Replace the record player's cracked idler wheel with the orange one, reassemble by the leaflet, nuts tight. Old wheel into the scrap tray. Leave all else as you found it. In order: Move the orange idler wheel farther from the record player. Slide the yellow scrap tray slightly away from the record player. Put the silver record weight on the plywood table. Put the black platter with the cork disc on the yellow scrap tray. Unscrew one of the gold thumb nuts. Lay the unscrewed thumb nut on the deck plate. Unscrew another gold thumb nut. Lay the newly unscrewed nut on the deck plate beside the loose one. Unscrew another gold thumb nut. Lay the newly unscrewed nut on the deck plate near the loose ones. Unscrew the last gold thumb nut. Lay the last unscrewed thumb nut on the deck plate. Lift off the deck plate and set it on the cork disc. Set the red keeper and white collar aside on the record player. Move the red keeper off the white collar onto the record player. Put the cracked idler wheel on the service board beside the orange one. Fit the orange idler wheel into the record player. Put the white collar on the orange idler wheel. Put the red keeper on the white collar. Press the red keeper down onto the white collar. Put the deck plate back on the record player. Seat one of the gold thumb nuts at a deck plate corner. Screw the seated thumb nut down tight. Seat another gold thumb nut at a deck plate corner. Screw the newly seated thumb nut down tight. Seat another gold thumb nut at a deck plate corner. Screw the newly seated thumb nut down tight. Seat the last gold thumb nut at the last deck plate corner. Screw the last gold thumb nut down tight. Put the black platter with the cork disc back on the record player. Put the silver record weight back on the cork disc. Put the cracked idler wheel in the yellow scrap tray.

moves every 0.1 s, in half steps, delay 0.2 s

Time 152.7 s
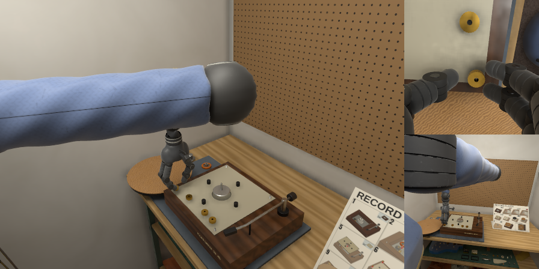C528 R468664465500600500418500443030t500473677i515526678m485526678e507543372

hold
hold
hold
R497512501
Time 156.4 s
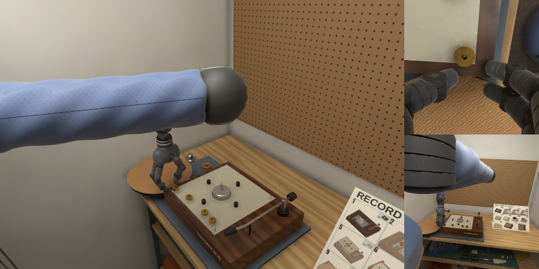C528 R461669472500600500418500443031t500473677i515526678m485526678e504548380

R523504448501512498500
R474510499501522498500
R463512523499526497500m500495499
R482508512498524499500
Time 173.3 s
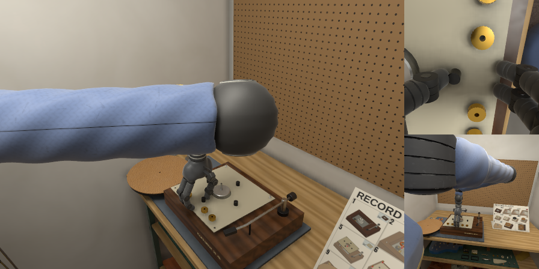C528 R489669443497600498418497443054t500462676i515539679m485539679e510544346

R496488499
R497490501
R497492501
hold
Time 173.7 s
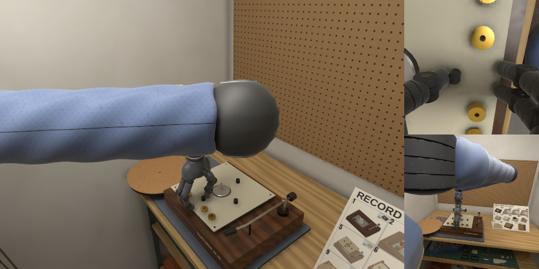C528 R489667443500600500418501443054t500462676i515539679m485539679e510544345

hold
R497476501
R497456501e501474488
R497446501
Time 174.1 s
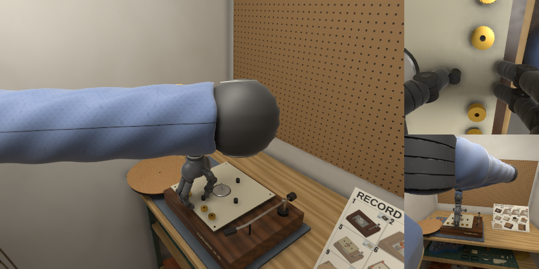C528 R489667443500600500418500443054t500462676i515539679m485539679e510544345

R496444502
R485454512e499462509
R469466525e498456528
R455480537e495472550
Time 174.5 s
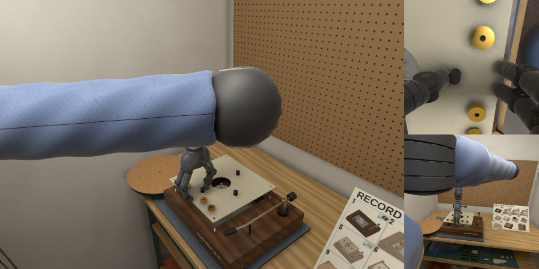C528 R488656443501600501418501443054t500462676i515539679m485539679e510539343

R446490543502500494500e495490557
R441494547e493498563
R441496547503498495500e492500562
R441496547e491500559
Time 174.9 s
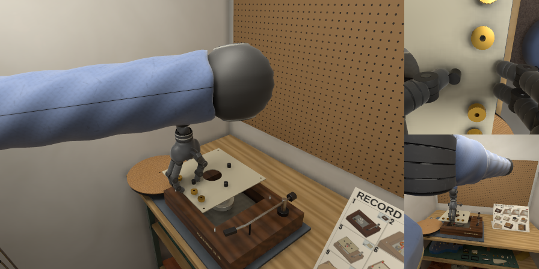C528 R479654452501600501418501443054t500462676i515539679m485539679e509533353

R440494549505500496500e490500558
R440494549e487500561
R441494547e484498566
R442494550e481490571
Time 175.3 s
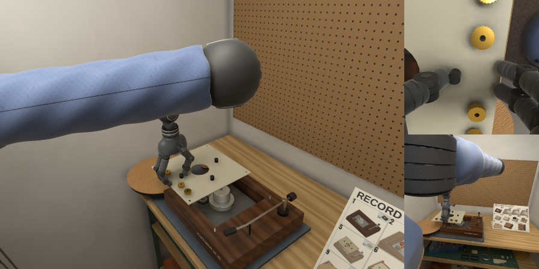C528 R467654462502600501418502443054t500462676i515539679m485539679e507533367

R440496549e475470575
R441494547e473470571
R441492547503500495500e476486568
R441494547e475500565
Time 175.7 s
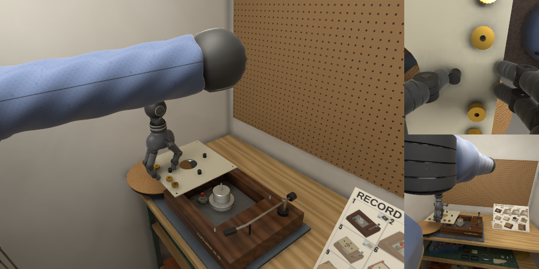C528 R455654473502600501418502443054t500462676i515539679m485539679e503530383

R443494548e474502562
R442498546e473504561
R442494550e468496565
R440496549e465498566
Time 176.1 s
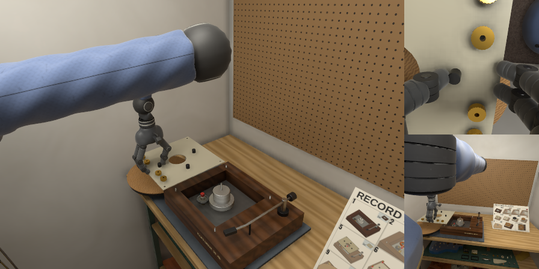C528 R443654483502600501418502443054t500462676i515539679m485539679e498530397

R441498547e466504561
R450506541e467508555
R459520532e474516545
R472534520e484522530
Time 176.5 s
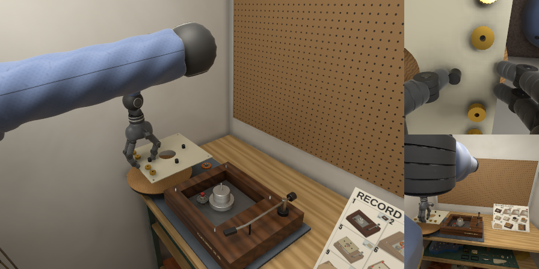C528 R431654493502600501418502443054t500462676i515539679m485539679e491530411

R486542510e489528519
R494548501
R496548499505500496500
R497544501e498524506
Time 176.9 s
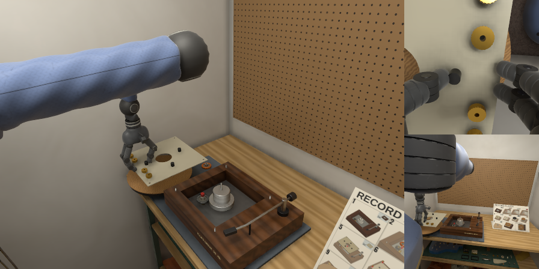C528 R427663497502600501418502443054t500462676i515539679m485539679e487535418

R497544498e496524507
R496536499e494522508
R498526499502500497500e496518507
R500516500501500498500e497512505
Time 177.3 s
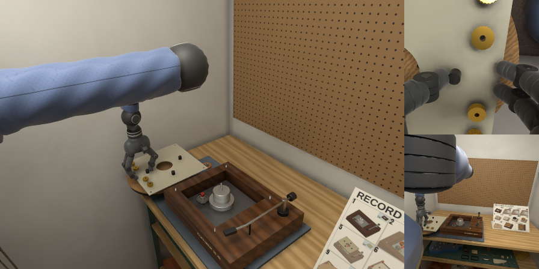C528 R426674497502600502418503443054t500462676i515539679m485539679e486542420

R498512499e498510503
R496506499e497504505
Re498500503
hold
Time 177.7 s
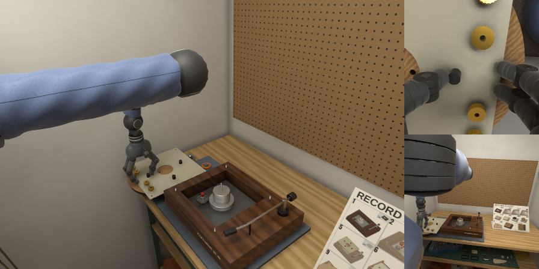C528 R427678497501600501418501443054t500462676i515539679m485539679e486546420

hold
R498502499499500502500t500529491i500473492m500474492
R498506499t500510498i500491498m500491498
R498504499500500500500t500499500i500501500m500501500
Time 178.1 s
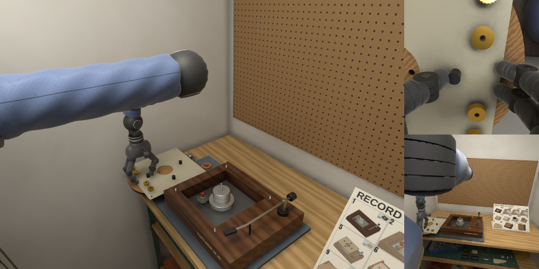C528 R426678497500600501418501443054t500462676i515539679m485539679e485547420

Rt500497500i500502500m500502500
Rt500496500i500504500m500504500
R497500498t500495500i500505500m500505500
R497492498t500490501i500507500m500506500
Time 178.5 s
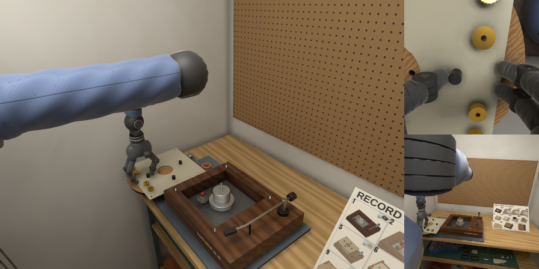C528 R427678498500600500418500443057t500461676i515540679m485540679e486547420

R497478501i500505500
R497454501t500495500i500502499m500503499
R496436499t500499500m500501499
R497438498e503454495
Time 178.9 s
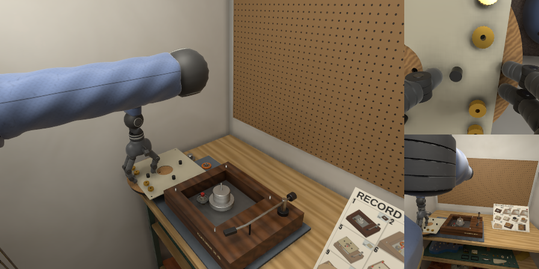C528 R427675498500600500418500443072t500452676i515547679m485546679e486546420

R498454499
R497476501
hold
hold
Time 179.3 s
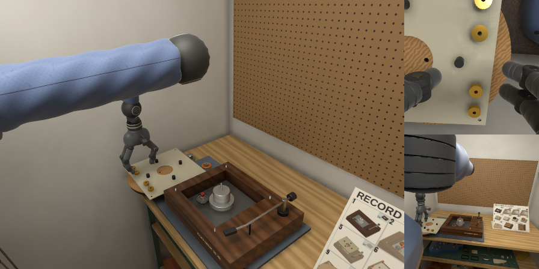C528 R427663497500600500418500443072t500452676i515546678m485546678e487537418

hold
Ri500501500
Rt500494503i500507502m500506502
Rt500479505i500521504m500521504
Rt500469503i500532502m500532502
Rt500466498i500531499m500532499
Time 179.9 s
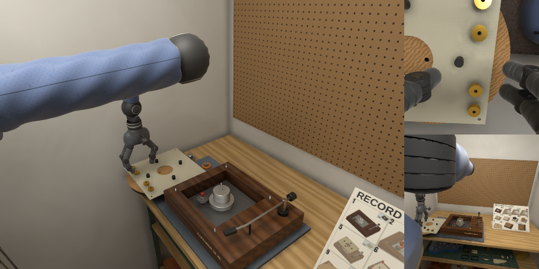C528 R427663497500600500418500443075t500450677i515548678m485548678e487537418

Ri500525496m500525496
Rt500485496
hold
Rt500497499
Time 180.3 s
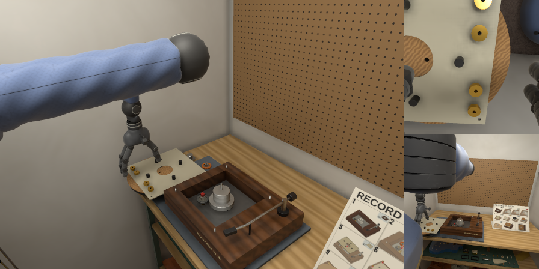C528 R427663497500600500418500443148t500414678i515583680m485584680e487537418

Rt500505500i500496499m500496499
Rt500506501i500488503m500487503
Rt500528508i500471507m500471507
Rt500533508i500471505m500471505
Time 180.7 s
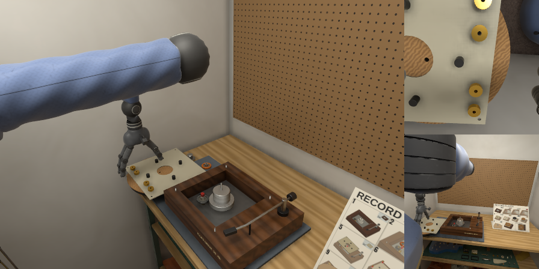C528 R427663497500600500418500443152t500409677i515589678m485589678e487537418

Rt500529507i500471504m500471504
Rt500517502i500473501m500473501
Rt500511500i500477499m500477499
Rt500508498i500483497m500483497
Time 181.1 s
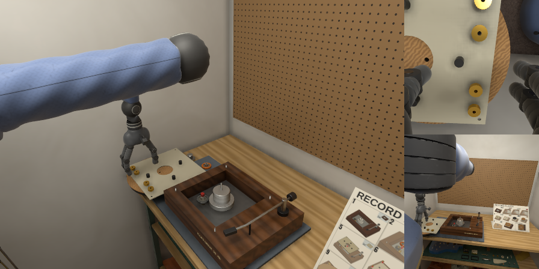C528 R427663497500600500418500443095t500440685i515558684m485558684e487537418

Rt500510497i500489496m500489496
Rt500513496i500491496m500491496
Rt500515495i500493496m500493496
Rt500515494
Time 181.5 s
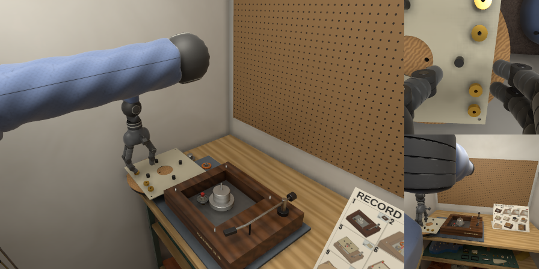C528 R427663497500600500418500443058t500453684i515534682m485534682e487537418

Rm500498499
R501500498500498500500t500492494i500514495m500514495
R522500486500488500500t500491489i500508482m500508482
R545502473500476500500t500494484
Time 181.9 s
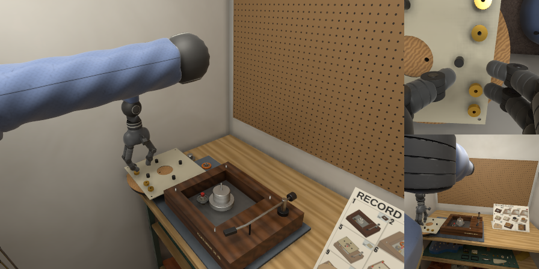C528 R427663497500600500418500443034t500470677i515527678m485527678e487537418

R561502464500468500500t500502485i500497488m500498488
R566502460500464500500t500505491i500492496m500492496
R566502460501464498500i500494499m500494499e526482448
R566502460501464498500t500503499i500495500m500495500e526480448
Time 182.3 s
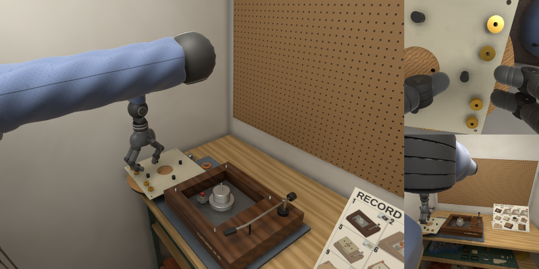C528 R435663492500600500428500431046t500464662i515533661m485533661e491535411

R566500460500464500500t500505500i500495500m500495500
R567500461500466500500t500507500
R567506458500466500500t500507498i500497498m500497498
R567500461500464500500t500501500i500499500m500499500
